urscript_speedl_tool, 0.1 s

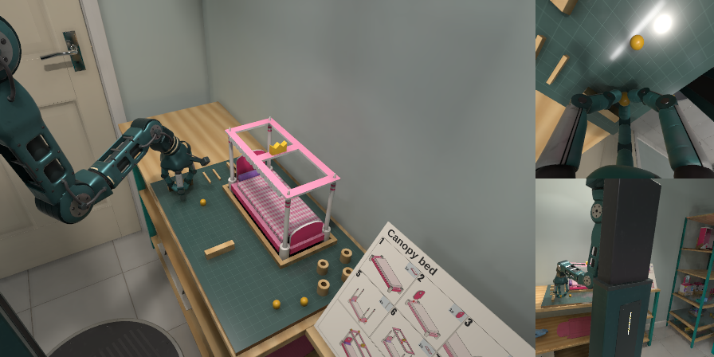R -252 741 879, 0 100 0, -71 0 -70, 11, tips 0 -14 151, 12 7 151, -12 7 151. Base. Camera 790, 1 62 78, 100 -2 0

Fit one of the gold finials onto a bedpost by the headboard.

speedl(in_tool([0.020, -0.100, -0.167, 0.01, -0.01, 0.16]), a=5)
rq_move(255)
set_thumb([0.000, 0.000, 0.000])
set_index([0.011, 0.000, 0.005])
set_middle([0.000, 0.000, 0.000])
set_base([0.000, 0.000, 0.00])
